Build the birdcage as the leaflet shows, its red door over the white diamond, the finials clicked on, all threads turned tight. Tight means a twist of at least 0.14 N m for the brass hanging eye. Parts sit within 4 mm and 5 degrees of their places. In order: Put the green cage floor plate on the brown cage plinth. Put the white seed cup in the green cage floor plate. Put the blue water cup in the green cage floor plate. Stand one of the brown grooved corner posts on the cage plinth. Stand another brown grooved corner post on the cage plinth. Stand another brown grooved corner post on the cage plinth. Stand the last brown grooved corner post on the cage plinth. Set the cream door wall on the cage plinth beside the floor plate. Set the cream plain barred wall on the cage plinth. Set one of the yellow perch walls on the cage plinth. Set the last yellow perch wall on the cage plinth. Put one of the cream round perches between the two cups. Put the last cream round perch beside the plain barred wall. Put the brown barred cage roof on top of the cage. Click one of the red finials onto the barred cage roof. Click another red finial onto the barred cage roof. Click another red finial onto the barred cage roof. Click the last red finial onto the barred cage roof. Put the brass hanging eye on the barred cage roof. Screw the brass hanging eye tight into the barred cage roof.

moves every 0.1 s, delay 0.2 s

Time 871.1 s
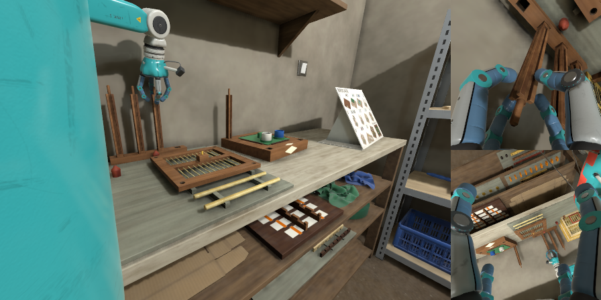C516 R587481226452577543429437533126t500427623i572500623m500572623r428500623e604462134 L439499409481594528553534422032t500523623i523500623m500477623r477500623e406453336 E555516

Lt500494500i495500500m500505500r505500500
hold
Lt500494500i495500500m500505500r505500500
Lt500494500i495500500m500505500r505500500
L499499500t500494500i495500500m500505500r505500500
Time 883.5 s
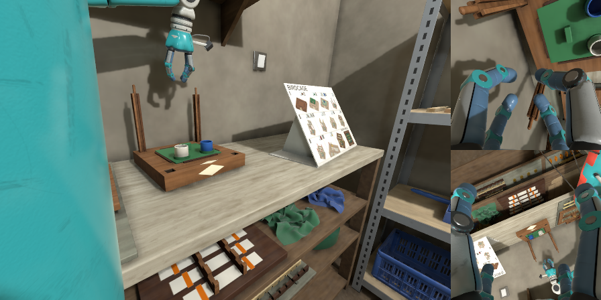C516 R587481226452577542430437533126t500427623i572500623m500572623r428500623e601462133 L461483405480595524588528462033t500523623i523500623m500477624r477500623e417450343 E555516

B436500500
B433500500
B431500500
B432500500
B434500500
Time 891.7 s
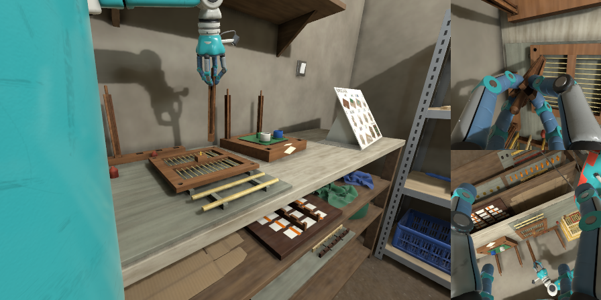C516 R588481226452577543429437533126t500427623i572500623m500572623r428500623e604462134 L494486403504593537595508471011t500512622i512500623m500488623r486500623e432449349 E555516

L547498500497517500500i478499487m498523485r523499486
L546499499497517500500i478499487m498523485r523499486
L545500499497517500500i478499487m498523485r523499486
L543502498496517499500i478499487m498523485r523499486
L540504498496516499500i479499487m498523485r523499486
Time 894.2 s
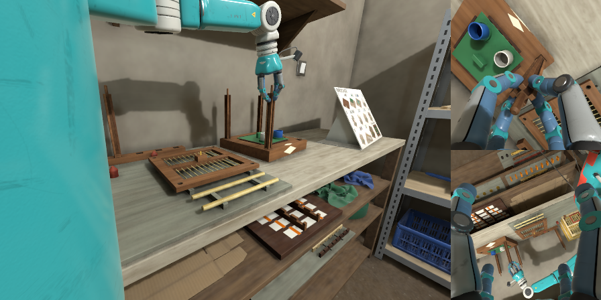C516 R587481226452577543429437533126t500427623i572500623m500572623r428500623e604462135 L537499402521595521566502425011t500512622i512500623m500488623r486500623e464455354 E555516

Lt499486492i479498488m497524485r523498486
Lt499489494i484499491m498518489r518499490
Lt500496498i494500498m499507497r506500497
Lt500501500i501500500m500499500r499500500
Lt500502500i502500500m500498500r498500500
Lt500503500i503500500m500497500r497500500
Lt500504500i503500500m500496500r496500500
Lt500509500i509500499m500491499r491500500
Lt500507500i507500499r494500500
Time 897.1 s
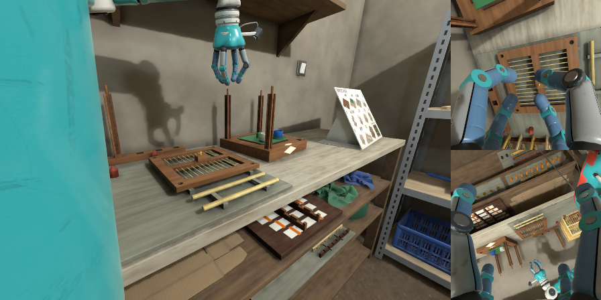C516 R587481226452577543429437533126t500427623i572500623m500572623r428500623e604462135 L502486385507596527593504462032t500523623i523500623m500477623r477500623e431449349 E555516

hold
L500498500 B498500500
B490500500
B477500500
B466500500
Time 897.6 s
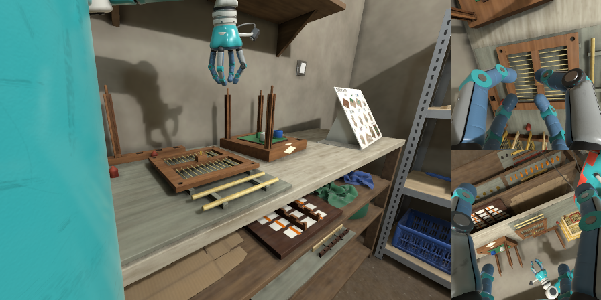C516 R588481226452577542430437533126t500427623i572500623m500572623r428500623e603462134 L501487385505596526593505464032t500523623i523500623m500477623r477500623e430449348 E555516

B463500500
B471500500
B485500500
hold
hold
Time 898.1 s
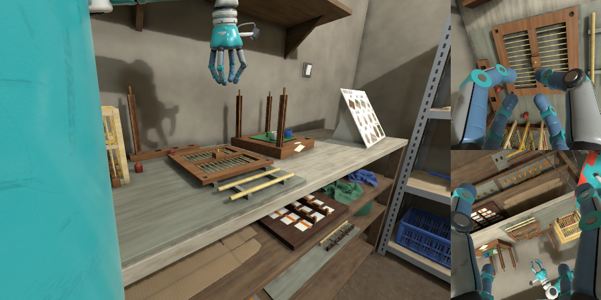C515 R587480226452577543429438533126t500427623i572500623m500572623r428500623e604462135 L501486385506596527593504464032t500523623i523500623m500477623r477500623e431449349 E555516

hold
hold
hold
hold
L486499499501495500500
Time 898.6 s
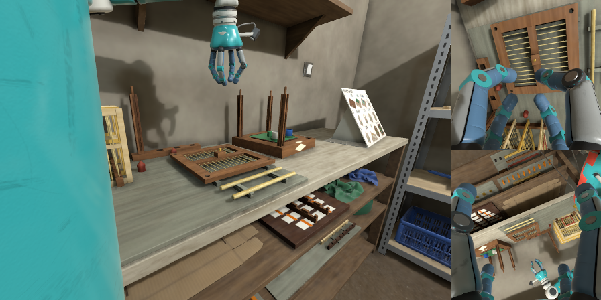C516 R587481226452577543429437533126t500427623i572500623m500572623r428500623e604462135 L501486385505596526593505464032t500523623i523500623m500477623r477500623e431449349 E555516

L471500497501490500500
L459500497502485500500
L453501497502483501500
L450501497502482501500
L450500498503482500500
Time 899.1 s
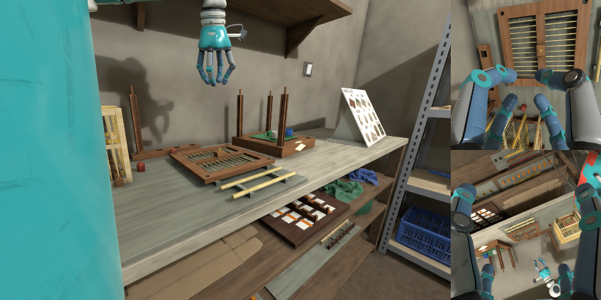C516 R588481226452577543429437533126t500427623i572500623m500572623r428500623e604462135 L488487384500596529598506480032t500523623i523500623m500477623r477500623e419450344 E555516

L450500501503482500500
L450500504503482500500
L451500507504481500500
L451500509504482501500e479506482
L452500514505482500500e482507484
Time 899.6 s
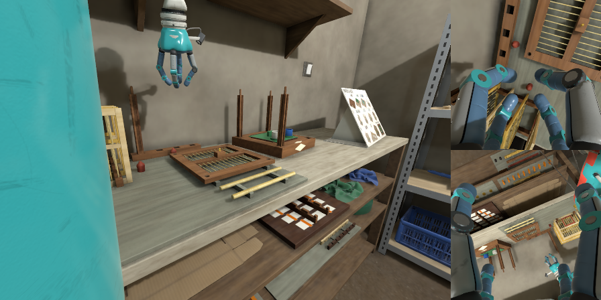C516 R588481226452577543429437533126t500427623i572500623m500572623r428500623e604462135 L463488385491594532599506511032t500523623i523500623m500477623r477500623e405451335 E555516

L453499518506482500500
L455499519506483500500
L458498519505484500500
L464498516505487500500
L474499512504490500500
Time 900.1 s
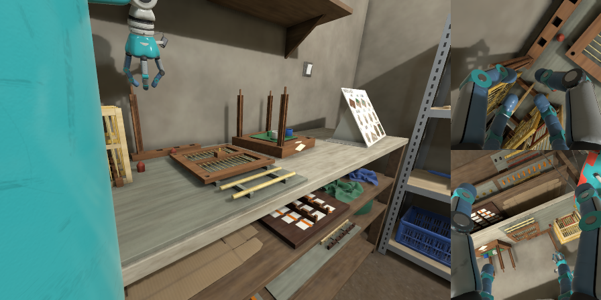C516 R587481226452577543429437533126t500427623i572500623m500572623r428500623e604462135 L434488394478591536588502547032t500523623i523500623m500477623r477500623e395454325 E555516

L486499506502494500500
L496499502
hold
hold
L500506499
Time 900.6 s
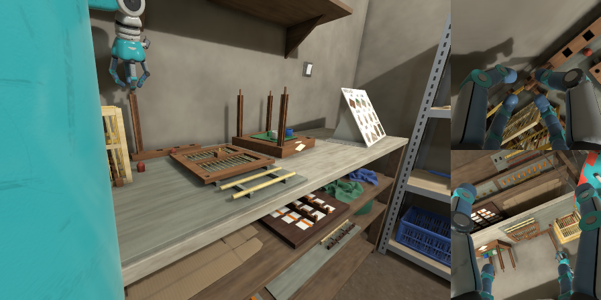C516 R588481226452577543429437533126t500427623i572500623m500572623r428500623e604462135 L425488399474589537581500558032t500523623i523500623m500477623r477500623e394453324 E555516

L500514499
L500517500501501500500e497504498
L500516500e498505499
L500516500
L500515499
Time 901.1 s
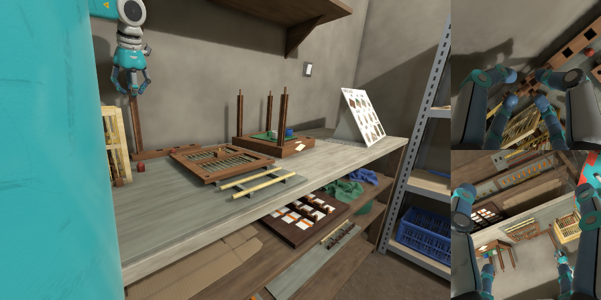C516 R588481226452577543429437533126t500427623i572500623m500572623r428500623e604462135 L425495399474589538582499557032t500523623i523500623m500477623r477500623e393454323 E555516

L499509499
hold
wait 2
Lt500495500i496500500m500506500r505500500
hold
Lt500495500i496500500m500506500r505500500
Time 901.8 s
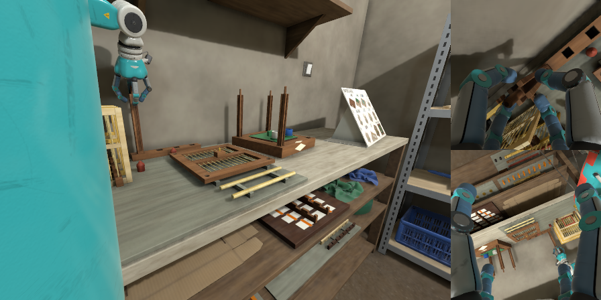C516 R588480226452577543429437533126t500427623i572500623m500572623r428500623e604462135 L425499399474589538582499557032t500523623i523500623m500477623r477500623e393454323 E555516

Lt500495500i495500500m500506499r505500500
Lt500495500m500506500r505500500
Lt500495500i495500500m500506500r505500500
Lt500497500i499500500m500501500r501500500
Lt500495497i491500496m500509495r509500495
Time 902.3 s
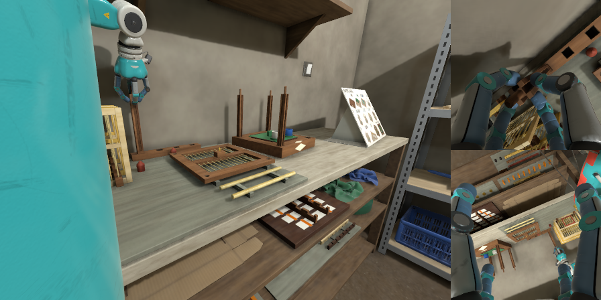C516 R587480226452577543429437533126t500427623i572500623m500572623r428500623e604462135 L425499399474589538582499557017t500515623i517500623m500485623r483500623e393454323 E555516

Lt500489493i483500490m500517489r517500490
Lt500485490i477500486m500523484r523500485
L500494500i479500487m500522486r523500486
L500485500t500491496i486500493m500515492r516500492
L499479500501500501500t500492496
L499478500i487500493
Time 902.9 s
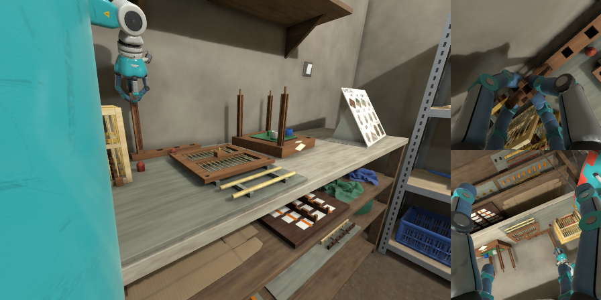C516 R587480226452577543429437533126t500427623i572500623m500572623r428500623e604462135 L425497399474589538582499557012t500513622i514500622m500487622r484500623e393454323 E555516

L506482501500503501500t500491495r517500491
L518489504499508501500
L529493507499512502500
L537493509499515502500
L542492509498518501500
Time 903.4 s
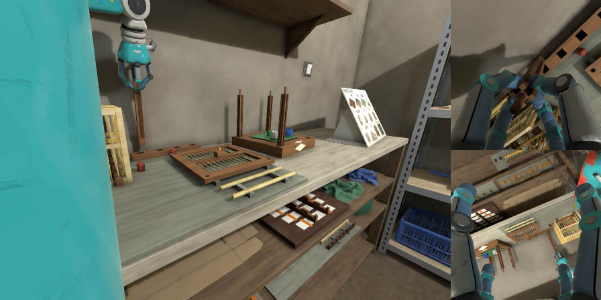C516 R587480226452577543429437533126t500427623i572500623m500572623r428500623e604462135 L432489401477589540588501548012t500513622i514500622m500487622r486500622e397453327 E555516

L543492509498519501500
L543492509498518501500
L544492508498518501500
L544492507498518501500
L544492507498518501500
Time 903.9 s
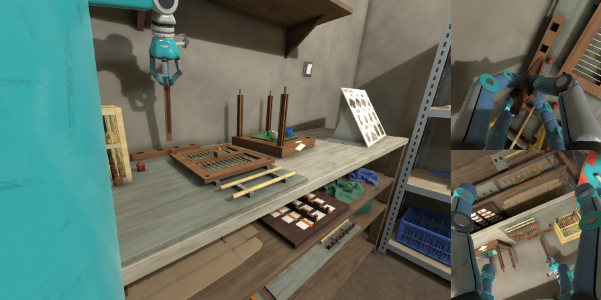C516 R587480226452577543429437533126t500427623i572500623m500572623r428500623e604462135 L457486406488590542599505516012t500513622i514500622m500487622r486500622e408451337 E555516

L543492507497519501500
L543492507497519501500
L543491507497518501500i489500495m499515492r515500492e531495514
L544491507497518500500e533493512
L543490507497518500500m499515492
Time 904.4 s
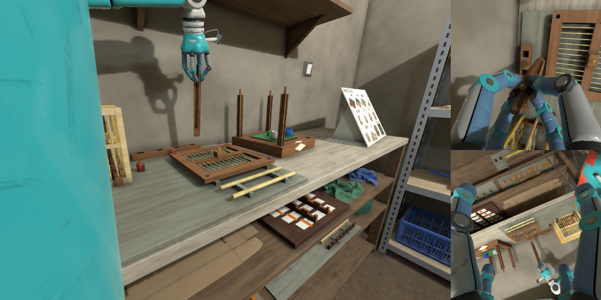C516 R587480226452577543429437533126t500427623i572500623m500572623r428500623e604462135 L479483409499592539598507484012t500513622i514500622m500487622r486500622e421451345 E555516

L543491506497518500500m499515491
L543490506497518500500m499515491
L541490506497517500500m499515491
L537491505498515500500m499515492
L529493504498512500500m498515492
